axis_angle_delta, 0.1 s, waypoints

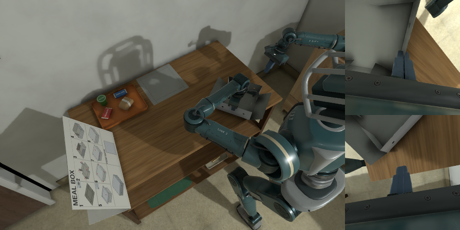R 462 -197 124, 1 34 -94, 100 1 1, 0. L 390 75 62, 0 1 -100, -53 85 1, 0. Base. Camera -83 639 1075, 51 -22 -83, -50 -86 -8

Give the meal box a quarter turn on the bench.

right gripper: 0.1
left position: 2.3 1.0 0.0; rotation: 0.00 0.00 -1.00 15.3
base: 0.0 0.0 0.0
